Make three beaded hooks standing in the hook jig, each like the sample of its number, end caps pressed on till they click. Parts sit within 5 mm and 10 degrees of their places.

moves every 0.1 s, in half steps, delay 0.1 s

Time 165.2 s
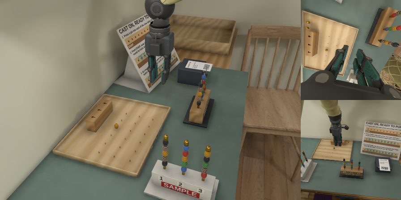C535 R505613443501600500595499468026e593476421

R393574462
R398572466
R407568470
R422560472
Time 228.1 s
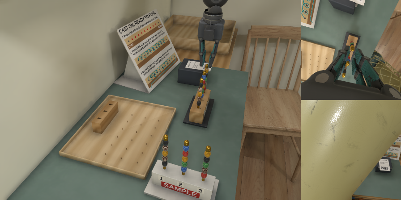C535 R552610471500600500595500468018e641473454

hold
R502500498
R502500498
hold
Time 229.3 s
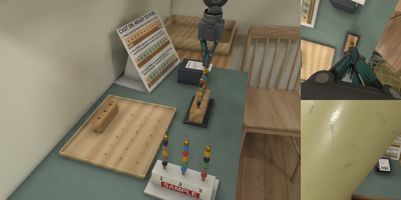C535 R552610471500600500595500468000e641473454

R500510498
R500510498
R500510500
R500510500
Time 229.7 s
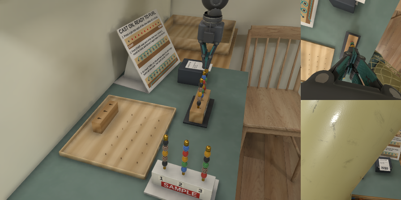C535 R552612470500600500595500468000e640473454

R502512498
R502516500
R500520500
R500500500500500500500
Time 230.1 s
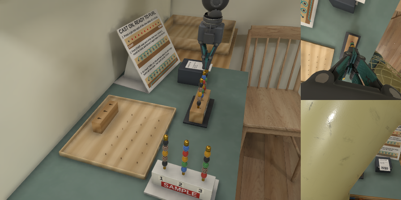C535 R552613470500600501595500468000e639473454

R500500500
hold
hold
hold
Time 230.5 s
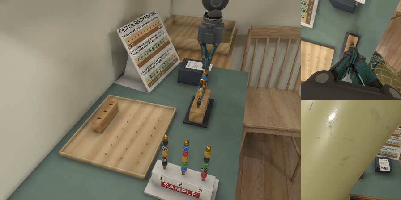C535 R552612470500600501595500468000e639473454

hold
R500484500498502500500
R500462498
R500442498
R498434492500498500540
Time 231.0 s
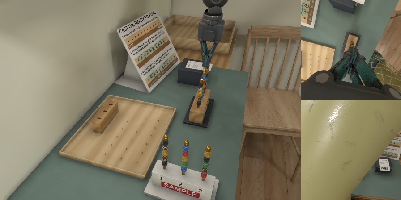C535 R552609471500600500595500467000e642472453

R492442473500500500540
R486458456500500498540
R482478447500500498540
R480490447500500500540
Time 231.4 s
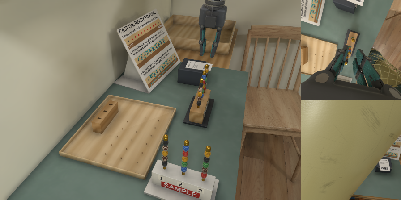C535 R551597465500600500595500468038e646468448

R487496462500500500540
R492498475500500500540
R497500488498500500524
hold
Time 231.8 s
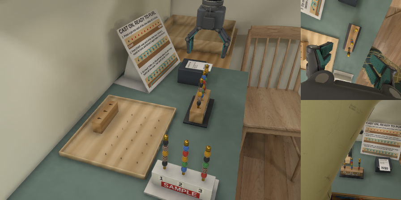C535 R548595457500600501595500468105e643465443

hold
hold
hold
hold
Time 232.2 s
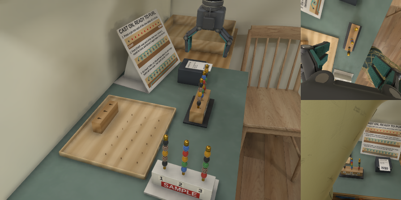C535 R548595456500600500595500468112e643465444

R500500502
hold
hold
hold
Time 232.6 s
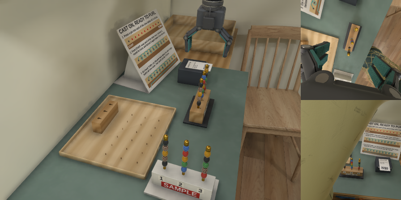C535 R548595457500600500595500468112e643466444

hold
hold
hold
hold
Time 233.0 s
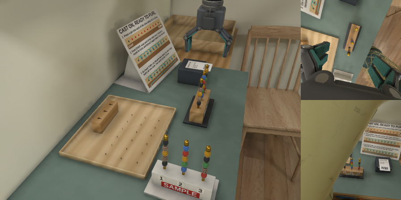C535 R548595457500600500595500468112e643466444

hold
hold
hold
hold
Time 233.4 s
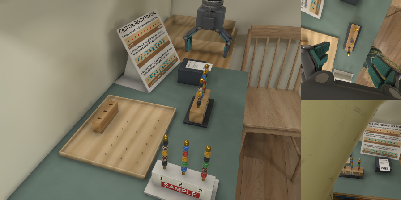C535 R548595457500600500595500468112e643466444

done
